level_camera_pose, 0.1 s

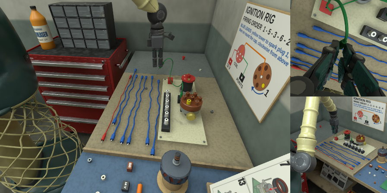R 63 346 739, 5 100 0, -4 0 -100, 10. Base. Camera 520, -1 61 79, 100 1 0
R516586435505600500496500400010 B500500500

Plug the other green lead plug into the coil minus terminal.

R523583429519598501507500400000
